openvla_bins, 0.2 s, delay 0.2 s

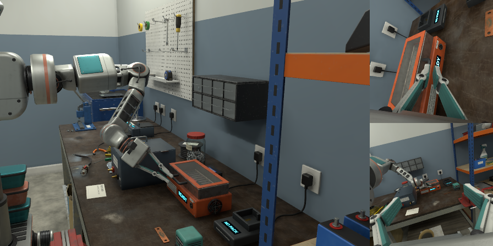R -719 -9 843, 96 1 29, 28 23 -93, 144. L -65 202 1163, 80 60 -6, -60 79 -10, 9. Camera 572, 0 -98 -22

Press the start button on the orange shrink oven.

128 128 128 128 128 128 255 143 154 112 124 129 133 1
